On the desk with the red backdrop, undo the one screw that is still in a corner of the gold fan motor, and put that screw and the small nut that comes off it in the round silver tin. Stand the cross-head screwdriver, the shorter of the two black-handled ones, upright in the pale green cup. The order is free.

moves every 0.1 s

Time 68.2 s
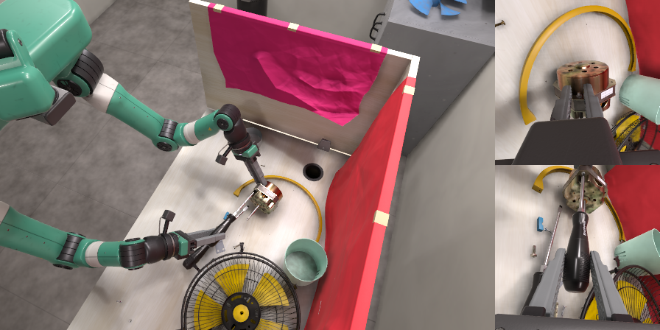C559 R475723323576553536564443449032e373713308 L508723364540581459564442449016e432702397

R506499506499500499500 L497502493
R506499506493500491500 L496502493
R506498505486499481500
R506498505478499471500
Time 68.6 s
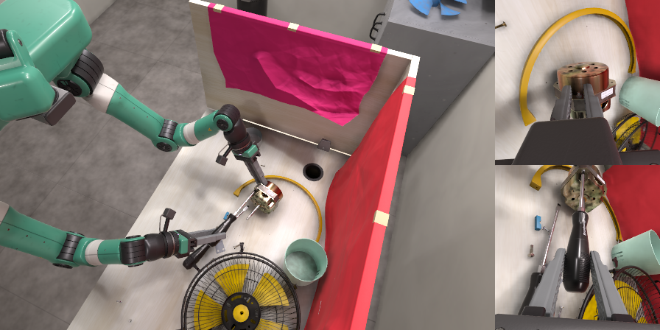C559 R476723323580551533560437452032e371713309 L508723364541582459564442450016e432702397

R505497505473498464500
R505496506470498461500
R505495506471498463500
R503497504479499473500
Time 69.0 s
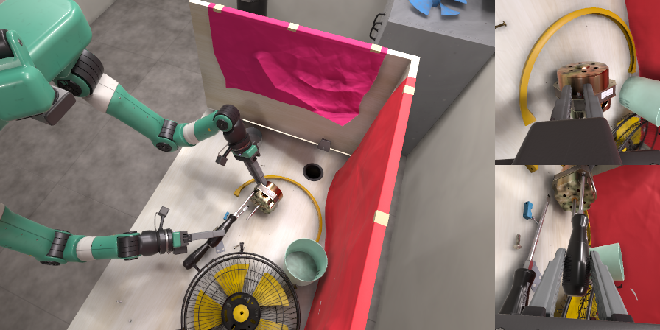C559 R477722323594527522533409475032e359716311 L508723364541582460564442450016e432702397

hold
R503499503494499492500
hold
hold
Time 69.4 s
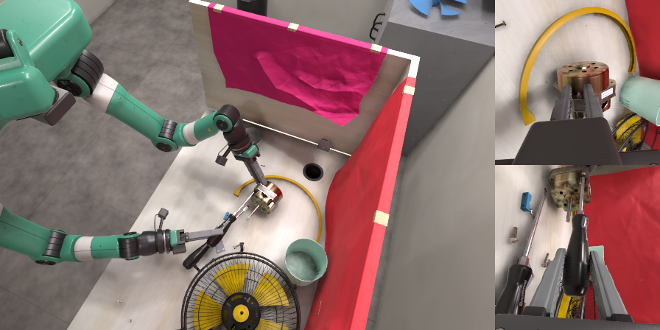C559 R477722323596517520521403484032e356717311 L508723364541582459564442449016e432702397

hold
hold
R499499499 L498502495
R496498494 L499502497
R494498492
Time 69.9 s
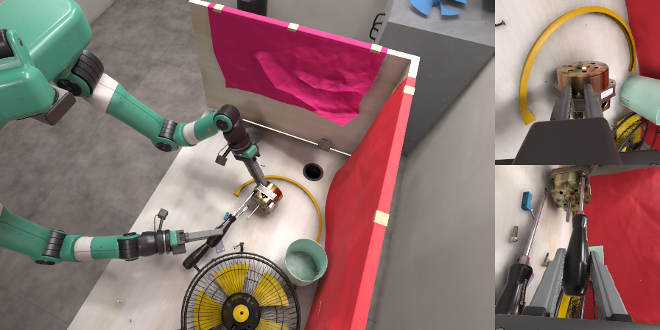C559 R477722323596517521520403485032e356717311 L508723363541582459564442449016e432702397

R495498492
R496500494
hold
hold
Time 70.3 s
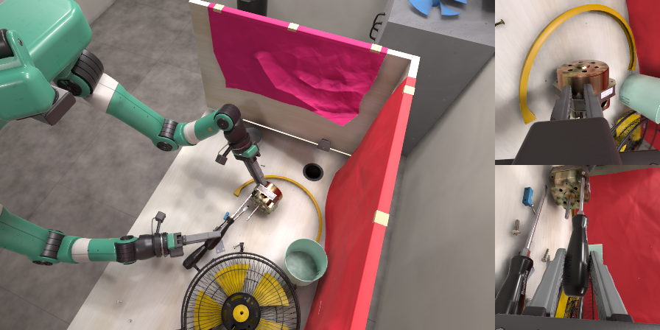C559 R475722321596516521520403485032e355717311 L508723363540581458564442449016e432702397

hold
hold
R498500501504501505500
R497500502508502511500
R497500502515502520500
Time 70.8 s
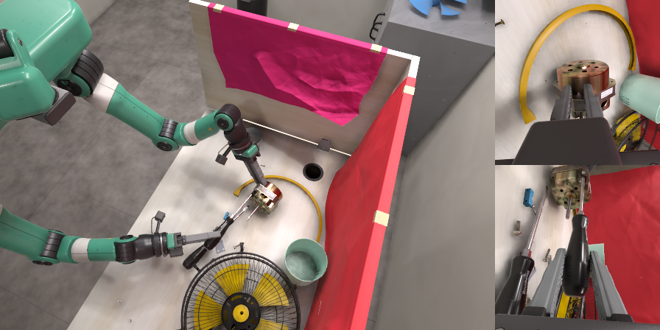C559 R475722322596519521523404483032e355717311 L508723363540581458564442449016e432702397

R498501500521502527500
R499501499525501532500
R499501499527501534500
R499501499528500535500
